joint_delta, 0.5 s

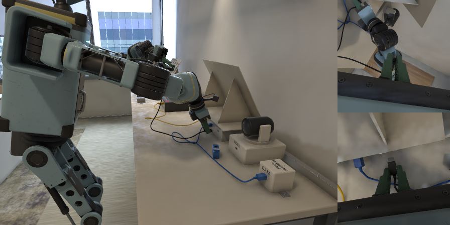R joints 86 31 -92 79 -124 63 -118, 605 -190 43, 38 -1 -92, -8 -100 -2, 15. L joints 82 29 -68 116 50 -44 -55, 474 -71 316, 43 -82 -37, 29 -26 92, 8. Torso joints 489. Base. Camera 199 -992 417, 26 91 -31, 96 -28 -1

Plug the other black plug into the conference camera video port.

R501495500474504491480485 L500500500500500500500492 B500500500
